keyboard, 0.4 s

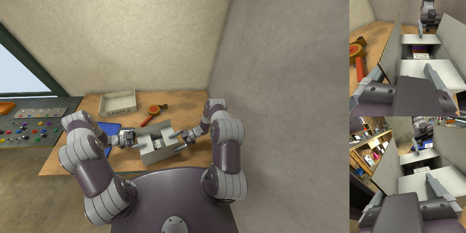R -12 747 333, -90 28 -33, -33 4 94, 94. L -216 744 377, 87 37 32, 28 16 -95, 94. Base. Camera 868, 0 80 60, 100 0 0

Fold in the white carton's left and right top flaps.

R> a2 f6 w4 q1 L> r9 w3 i7 e2 j3
